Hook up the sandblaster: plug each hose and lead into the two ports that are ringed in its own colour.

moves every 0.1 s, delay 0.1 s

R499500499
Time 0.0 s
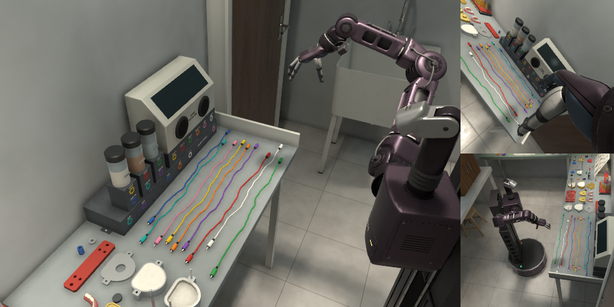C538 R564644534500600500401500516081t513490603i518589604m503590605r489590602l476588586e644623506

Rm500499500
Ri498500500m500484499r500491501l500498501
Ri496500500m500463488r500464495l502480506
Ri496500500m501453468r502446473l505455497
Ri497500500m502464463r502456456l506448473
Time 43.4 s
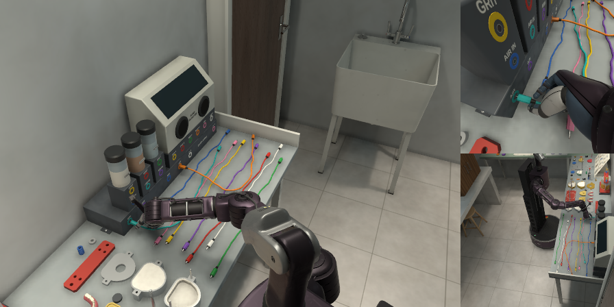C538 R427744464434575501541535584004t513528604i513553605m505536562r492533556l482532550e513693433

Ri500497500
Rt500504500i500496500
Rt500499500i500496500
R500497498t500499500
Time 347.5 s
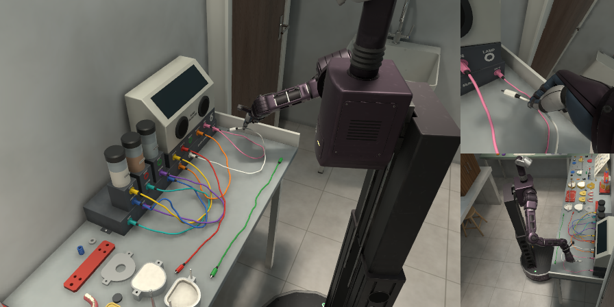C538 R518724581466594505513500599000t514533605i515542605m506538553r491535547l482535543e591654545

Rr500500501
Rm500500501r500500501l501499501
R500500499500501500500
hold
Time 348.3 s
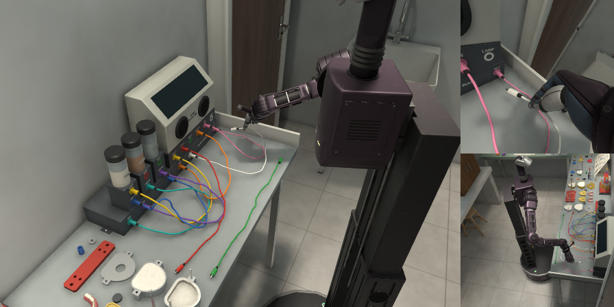C538 R518724581466594505513500599000t513533605i514542605m505538555r492535549l482534545e591654545

hold
R499497494500499500500
R498495489500497500500
R497491482500495500500
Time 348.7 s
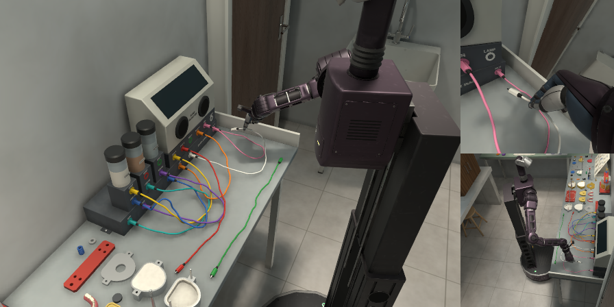C538 R518723580466594504512500599000t513533605i514542605m505538555r492535549l482534545e591654545

R496487476500493501500
R495484469500490501500e507490504
R493482462500488501500e506488505
R493483458500487501500t500511497e505491504
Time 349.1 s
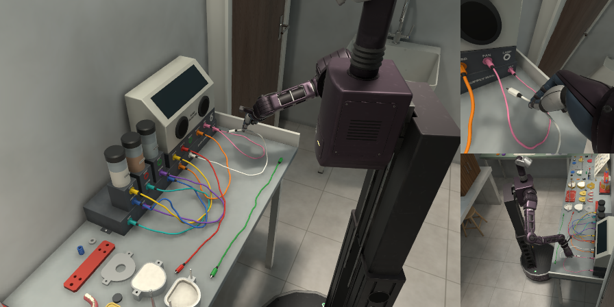C538 R516717566465594499498500600000t513533605i514542605m505538555r492535549l482534545e594650546

R492485457500487501500t501512496i502490496e503495502
R492490456500486500500t501513495i502489495m500500499r500501499l500501499
R492495455500486501500t501514495i503487495m500500498r500501498
R492501455499486501500t500510497i501491497
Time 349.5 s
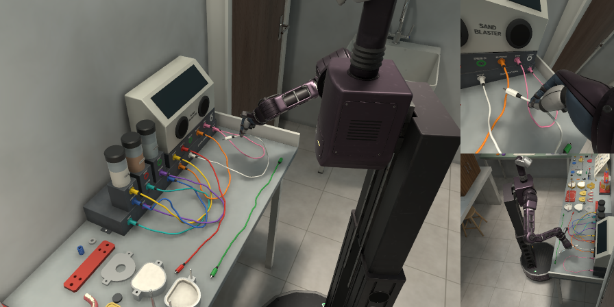C538 R513712550465593494480499598000t513533605i514542605m505538555r492536549l482534544e595649547

R492504455499485501500e496511494
R492505455499485501500m500500501r500500501e495512494
R492506455499485501500l500500501e495515492
R492506455499486501500m500500502e494517490
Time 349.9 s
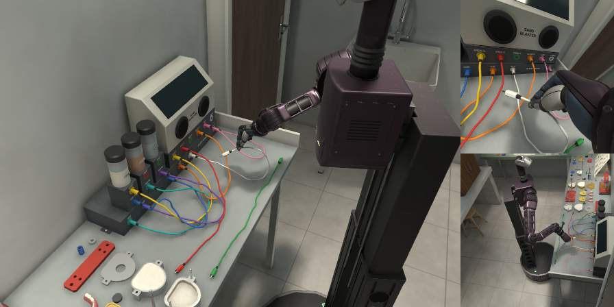C538 R509714528466593484457500590000t513533606i514542605m505538554r492536548l482535544e593657542

R492506455499485501500r500499501l500499501e493517488
R492508456499485501500e493517487
R493510456499486501500e493517486
R494513457499486501500t500511497e493517486
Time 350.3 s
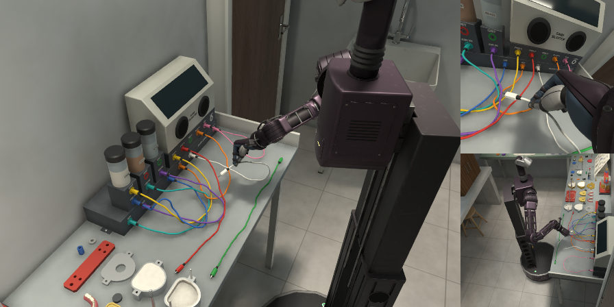C538 R507717511468592477441500581000t513533606i514542605m505538555r492535549l482534545e591663538

R495516458499486500500e493517485
R496519459499486500500t500511496e493516484
R496521460499486501500t501513496i502489496r500501499e493515484
R496522460499486501500t500514495i502488495m500500499l500501499e492514484
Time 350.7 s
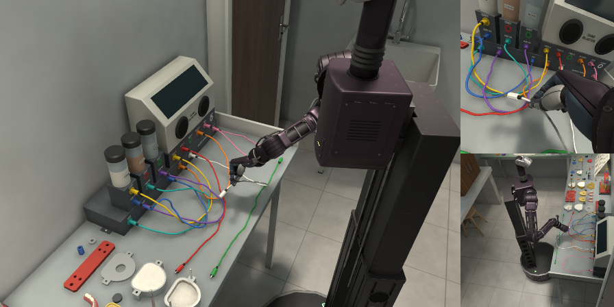C538 R505725493473592470425500566000t513533606i514542605m505538555r492535549l482534545e588671531

R497522461499486501500t501515494i503487494m500500498r500501498e491514484
R498524463499486501500t500517494i502485494l500501499
R499527467499487500500t501518493i503484493
R503530485499491500500t501518493i503484493m500500499l501500499
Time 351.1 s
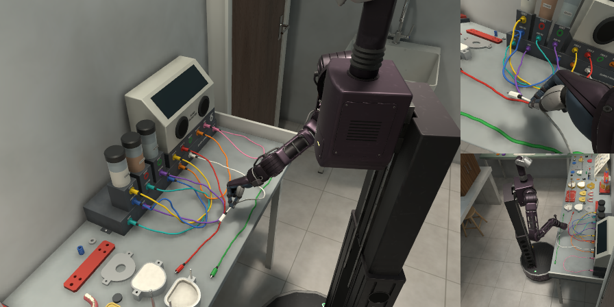C538 R504735476479591464413499549000t513534606i514542605m506538554r492536548l481535544e584677523

R507532504499495500500
R509527513
R507519514t500514495i502488495
R505513510t500513496i502490496
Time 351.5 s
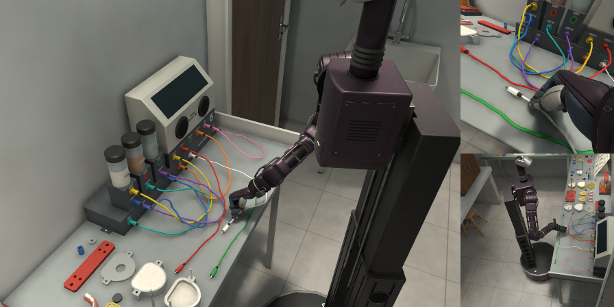C538 R506747477481590462410500543000t513533606i514541605m506538553r492536547l482535543e584679520

R503507506t500511497i501492497m500500501l500500501
R501503502t498511497r500500501
Rm500500502
Rt499512496i501489496
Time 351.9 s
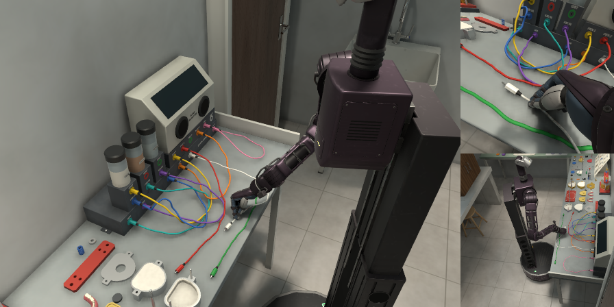C538 R508750480481590461410500543000t514534606i515542605m506538554r492536548l482535544e586679520

Rt499513495i501488495
Rt499514495i501487495m500500499r500500499
Rt498516494i500486494l500500499
Rt499518494i501485493m500500498
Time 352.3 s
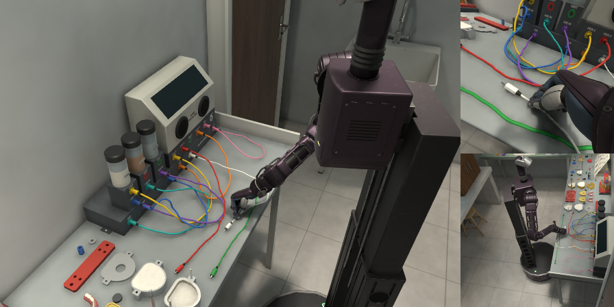C538 R508749480481590461410500543000t513534606i514541605m506538554r492536548l482535544e586679521

Rt501519493i503484492
hold
Ri503483492
hold
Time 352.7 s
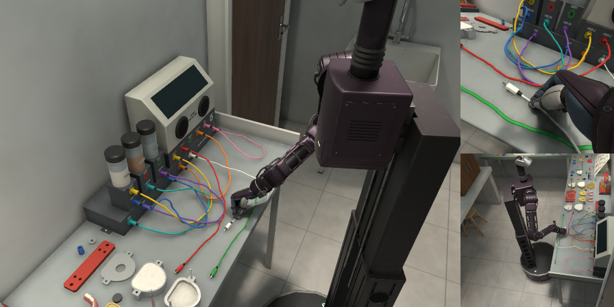C538 R508749480481590461410500544000t514534606i515543605m506538553r492536547l482535543e586679521

hold
hold
Rt500515495i502486494m500500501l500500501
Rt500504497i500497498m500499504r500500501l500500502
Rt499493499i498509500m500498507r500498506l501498505
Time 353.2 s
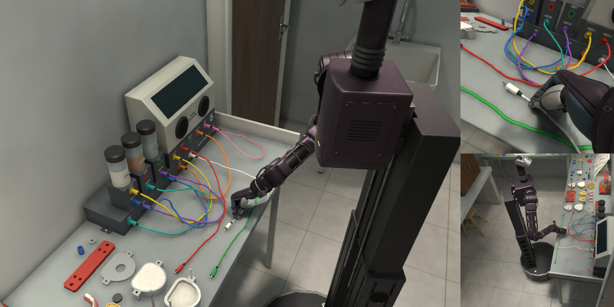C538 R508749480481590461410500544000t513534606i514543605m506537553r492536547l481535543e586679521

Rt499489499i498512500m500500505r500499504l501498506
Rt499488499i499514500m500500503
Rt498488499i499508500m500500502r500500502l500499502
Rt498491499i499505500m500499503l500500501
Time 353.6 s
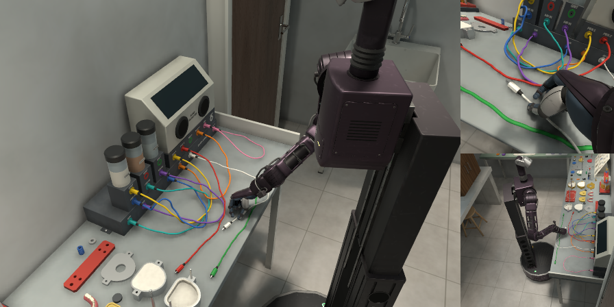C538 R508750480481590462410500544009t513524604i513555605m506536560r492535552l482533549e586679521

Ri499503500m500500502
Rt500506499i500497499r500500502
Rt502519497i502486496m500501498r499500500l500500498
Rt503528492i504477491m500500497r500500498l501500498
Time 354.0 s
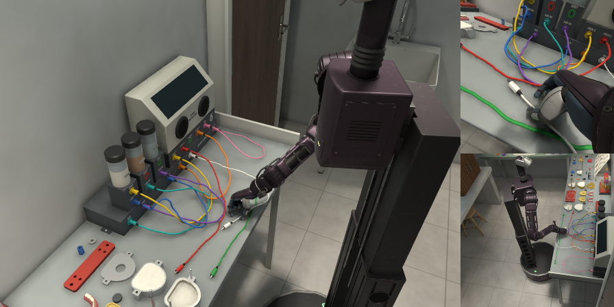C538 R508750480481591462410500544010t512523603i513555604m506536561r492534554l482533550e586679520

Rt503526490i504478490
R499498499t502516493i503486494m500500497r500500498l501501498
R499495499t501508498i501493498r500500498
R499490499t499499501i498501501m500500497r500500498l500500498e499496507
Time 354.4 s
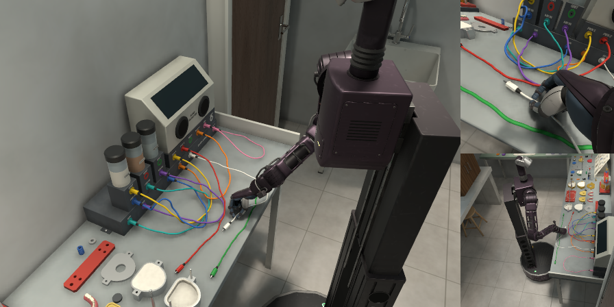C538 R507749480481590462410500543000t516533602i518547603m506537557r492534551l483534547e586678521

R500486498499501501500t497496501i495504501r500500498l500500498e501495508
R499486496496504502500t499497501i498503501m500501498r500501498
R499489494494506503500m500500501r500501500l500501500
R499493491492507504500t499493501i499505501m499500507r500499505l500499505
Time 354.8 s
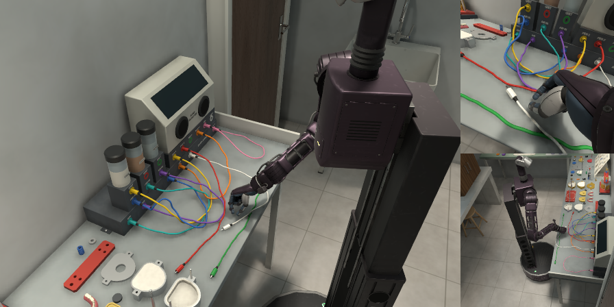C538 R507744479478589459412500547001t513530603i513550604m506537555r492535549l482534545e586677523

R499497491492507505500
R499499492493507504500t500494501
R499499494495506503500
R499499495496504503500r500500501
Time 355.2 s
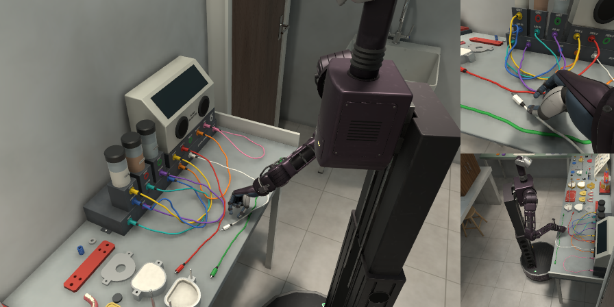C538 R507742475468582452417500556009t512524604i513555605m505536562r492533554l482532550e592679517

R499500497498503502500
hold
hold
R499500499500500500500
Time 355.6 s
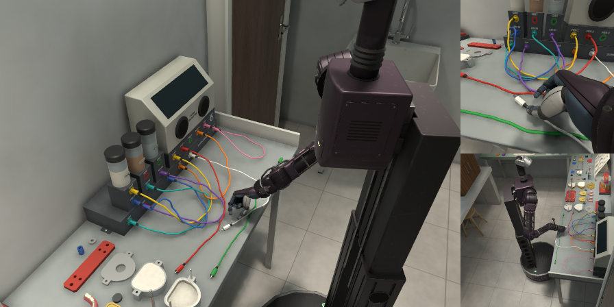C538 R506742475465580451419500559010t513523605i513555605m505536562r492533555l482532550e594680513

hold
hold
R499500499
hold
R499500499
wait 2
R499501498500502500500
R498502496500504500500
R497503495500506500500
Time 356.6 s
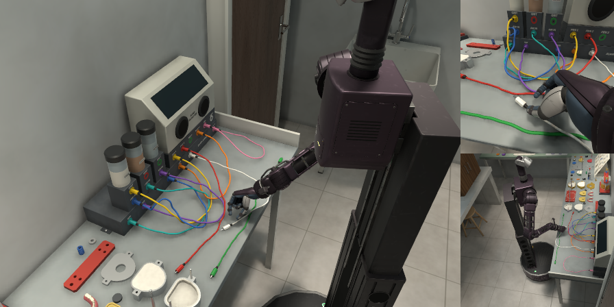C538 R506742474464580452420500560010t513523605i513555605m505536562r492533555l482532550e594681512

R496503495500507500500
R495504494500509500500
R494504493500510500500
R494505492500511500500e499507473
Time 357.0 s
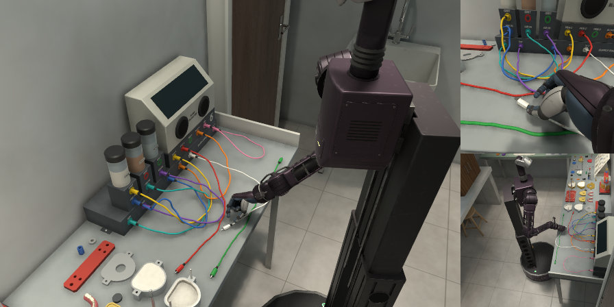C538 R504744472458580456428500569010t513523605i513555605m505536562r492533555l482532550e595683504

R494505492500511500500e498506473
R494506493500510500500e496505476
R495507494500509501500e494504482
R496510495500507501500e493504489
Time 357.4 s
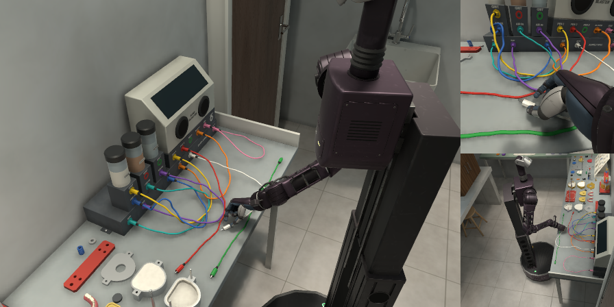C538 R501746470452579463439500579010t513523605i513555605m505536562r492533555l482532550e594686493

R497511497500504500500e492503494
R499509498e493502499
R499506499e495501503
R500504499e497501503
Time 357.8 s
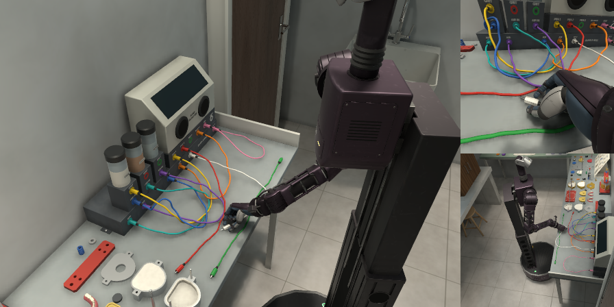C538 R500750469449579465443500582010t513523604i513555605m505536562r492533555l482532550e591687490

hold
Rt498500500
hold
Rt498505500i500496500
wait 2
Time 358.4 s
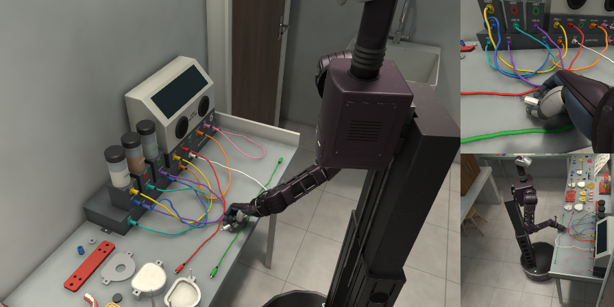C538 R501750469449579465443500582009t514524605i513555605m505537562r492533555l482532550e591687491

Rt498506500i500495500
Ri500495500
Ri500495500
Rt499511496i501489496m500500499r500501499l500500499
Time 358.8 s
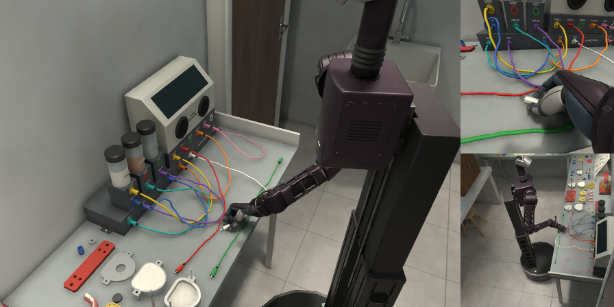C538 R500750469449579465443500582004t514528605i513552606m505537562r492533555l482532550e591687491

Rt501522490i504479490m501500497r500500498l500500498
Rt503530484i506472484r500500497l501500498
Rt502529485m500500497l501501498
R500503499i506473486m500500497r500500498l501501498
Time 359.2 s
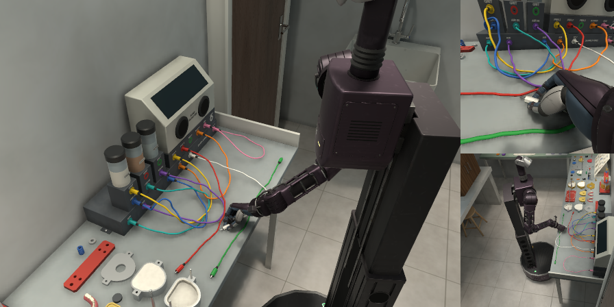C538 R500750469449579465443499582001t514530604i513550605m506537560r492534553l482532548e591687491

Rt502528486r500500498
Rm500500497r500500498l500500498
R501502499
R502499500m500500497r500500498l500500498
R505494502e503498510
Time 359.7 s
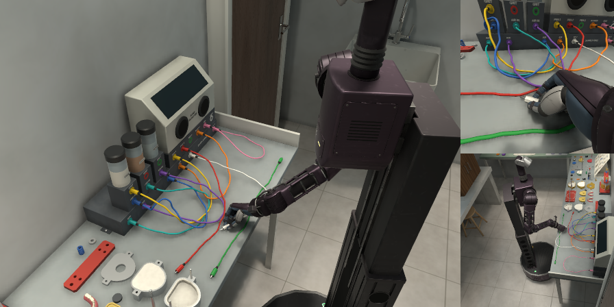C538 R500750469449579465443500582001t515530604i513550605m505537556r492534550l482533546e591687491

R507485506t501525489i505475488m500500498r500501498l500500498e508495516
R508478511500501499500t500517494i503483493m500501498l500501498e512493517
R506472519499503499500t499513496i502486495e512492520
R501468527498506498500r499501499e509492524
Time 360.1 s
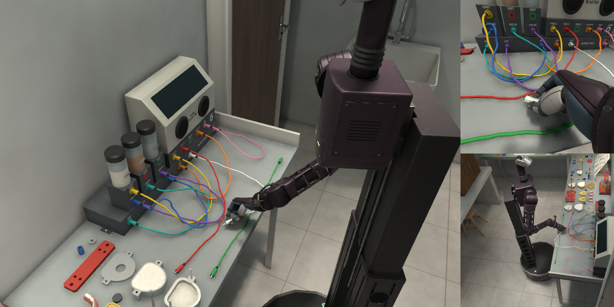C538 R503744472450579466444500583001t514530604i513550605m506537554r492534548l482534544e594686496

R494468534496508497500t501515494i503485494l500501500e502492526
R489469539495509497500t501519493i503482493e496492528
R485469542495510497500t502517494i503484494r500501499l500501500e491492528
R485471543495511496500t501514495i502486495e488493527
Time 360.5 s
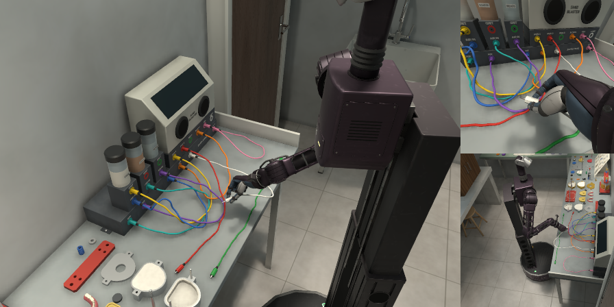C538 R502731486449579467453507588002t513529605i513550605m506538553r491535548l482535543e596682508

R486472544495511497500e487491526
R487473545495511497500e488489526
R492478547495511497500e492487526
R496482551494512498500e496485526
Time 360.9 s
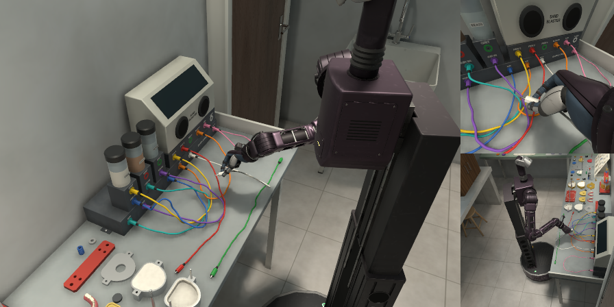C538 R496718506448579469468516594002t514530605i513550605m506538553r492536547l482535543e591678519

R502488552494512498500e502483524
R506493553494512499500e506481522
R509496553494512499500e509480520
R510497552495511499500e508481518
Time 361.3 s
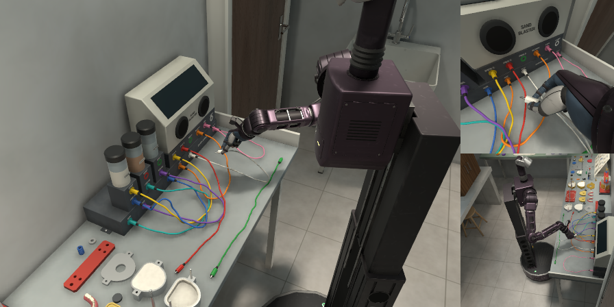C538 R496713529445578471486526596002t514530605i513550605m506538553r492536547l482535543e591671530

R511498553495511499500e507482516
R510499553494512500500e504484514
R509502553494512500500e500486513
R508505553494512500500e496489512
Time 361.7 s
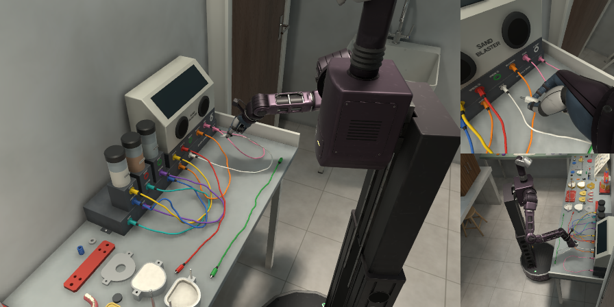C538 R501712555440575473504536593002t514530605i513550605m506538553r492536547l482535543e594661538

R506508552494512500500t502515494i503485494e491492510
R504511552494512501500t502518493i504482493e485494509
R501515551493512501500t502521491i504479491
R496518547493513501500t502523490i502476489
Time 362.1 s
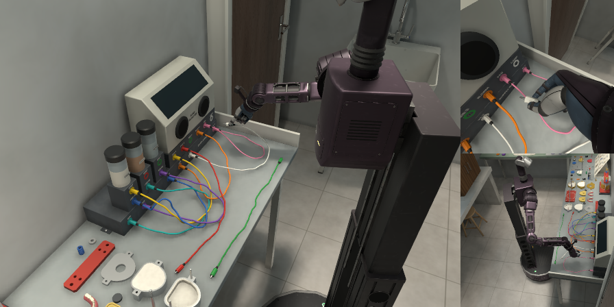C538 R504715575435573476518544588002t514530604i515550606m506538553r492536547l482535543e590659542

R487519537493514502500t504525488i500474486
R479519524494513502500t506528486i504472484
R477516514495510501500i505472485
R478511508497507501500t506528486
